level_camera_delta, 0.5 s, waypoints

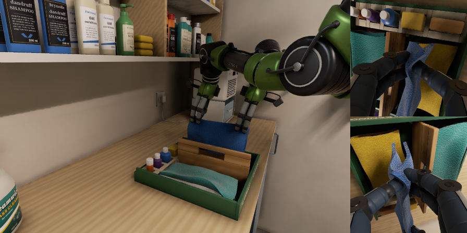R 224 218 647, -32 94 -15, -42 -28 -86, 0, tips 0 -14 145, 12 1 146, -12 4 147. L 84 216 724, -31 94 -16, 42 29 86, 0, tips 0 12 145, 12 -5 147, -12 -6 145. Base. Camera 386, 1 27 96, 100 -2 0

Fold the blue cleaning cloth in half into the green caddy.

R494515481483498501500t500512495i500492496m500489495 L495517482485498505500t500488495i500511495m500506497
